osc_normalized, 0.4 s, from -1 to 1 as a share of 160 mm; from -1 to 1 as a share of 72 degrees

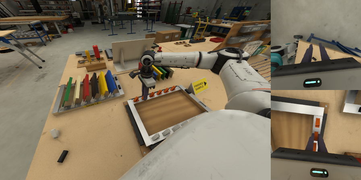R 438 -326 50, -2 0 -100, 97 -25 -1, 15. L 391 350 168, 0 0 -100, 97 22 0, 29. Base. Head -34 43. Camera 138 -47 488, 60 -41 -68, -57 -82 0

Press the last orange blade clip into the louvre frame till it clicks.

[0.000, 0.000, -0.006, 0.000, 0.000, 0.000, 0.60, 0.000, 0.000, 0.000, 0.000, 0.000, 0.000, 0.55, 0.000, 0.000, 0.000, 0.000, 0.000]
